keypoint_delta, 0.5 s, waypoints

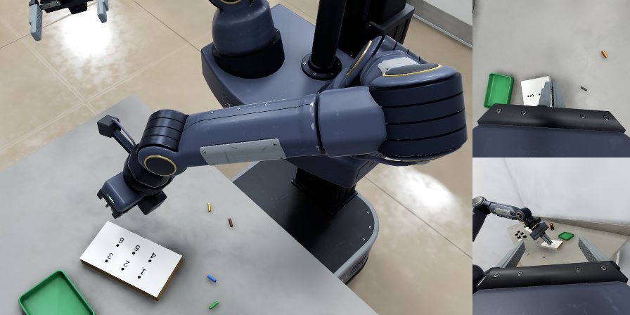R -292 550 721, 18 7 -98, -97 20 -16, 110. L -191 712 444, -45 89 10, 64 24 73, 4. Camera 777, 0 79 61, 100 0 0

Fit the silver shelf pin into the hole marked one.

R500500500500500500500500500 L488481471568521434566524451
